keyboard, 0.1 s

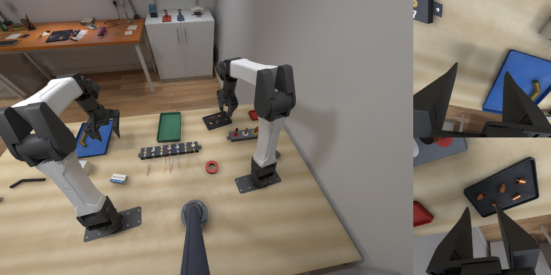R 106 547 545, 0 99 14, -99 1 -10, 42. L -439 534 382, 1 100 -3, -97 0 -26, 75. Camera 635, 0 81 58, 100 0 0

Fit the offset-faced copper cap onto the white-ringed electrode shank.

R> a6 f7 i3 e2 x8
